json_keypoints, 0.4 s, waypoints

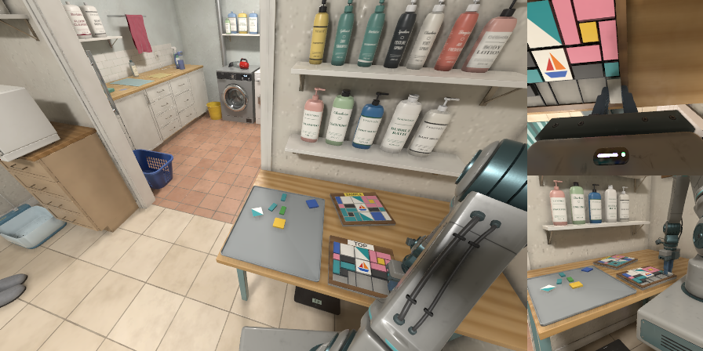R 320 -278 34, 0 0 -100, -23 -97 0, 22. Base. Camera 10 154 748, 78 4 -62, 5 -100 0
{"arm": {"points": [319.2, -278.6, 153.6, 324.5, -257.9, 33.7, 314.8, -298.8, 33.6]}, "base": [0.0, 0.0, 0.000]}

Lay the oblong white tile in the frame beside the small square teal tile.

{"arm": {"points": [319.1, -278.3, 161.6, 323.7, -260.3, 41.6, 315.2, -296.4, 41.6]}, "base": [-0.1, 0.0, 0.000]}
